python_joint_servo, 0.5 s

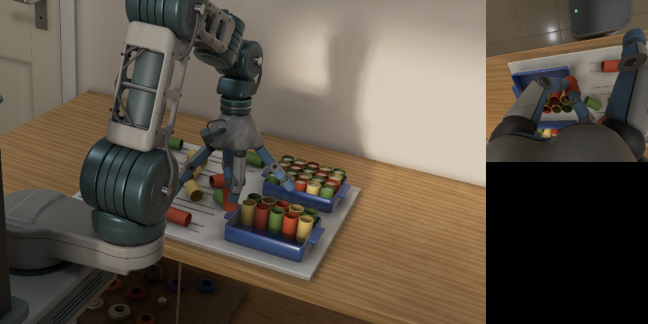R joints 84 -82 13 115 10 58 -46, 385 -216 110, -12 -9 -99, 81 57 -15, 0, tips 0 -9 158, 116 0 145, 0 9 157, -116 0 145. Torso joints 534. Base. Camera -736 -620 764, 85 29 -44, 37 -93 9
arm.servo_j([1.474, -1.434, 0.221, 2.007, 0.182, 1.021, -0.804])
arm.gripper.move(0.000)
arm.move_thumb(0.000, -0.009, 0.158)
arm.move_index(0.116, 0.000, 0.145)
arm.move_middle(0.000, 0.009, 0.157)
arm.move_ring(-0.116, 0.000, 0.145)
torso.move(0.534)
base.move(0.000, 0.000, 0.000)

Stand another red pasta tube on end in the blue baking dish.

arm.servo_j([1.615, -1.330, 0.192, 2.006, -0.107, 0.904, -1.103])
arm.move_thumb(0.000, -0.007, 0.157)
arm.move_index(0.116, 0.000, 0.144)
arm.move_middle(0.000, 0.006, 0.156)
arm.move_ring(-0.119, 0.000, 0.143)
